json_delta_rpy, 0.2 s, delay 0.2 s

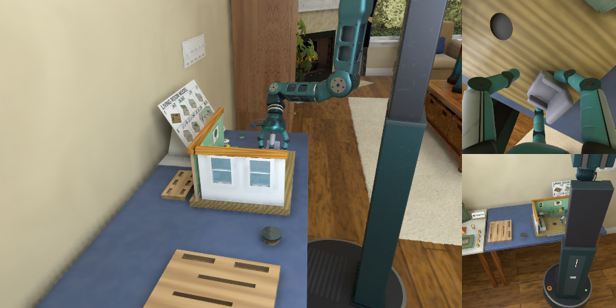R 318 43 62, 2 13 -99, 26 -96 -12, 65, tips 0 -46 153, 33 19 153, -33 19 153. Base. Camera -61 1133 631, 41 -80 -44, -90 -44 -5

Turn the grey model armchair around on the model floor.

{"arm": {"position": {"x": 0.4, "y": -0.3, "z": -0.2}, "grip": 0.34, "index": {"index_x": 1.2, "index_y": 0.3, "index_z": 0.0}, "middle": {"middle_x": -1.3, "middle_y": 0.9, "middle_z": 0.1}}}
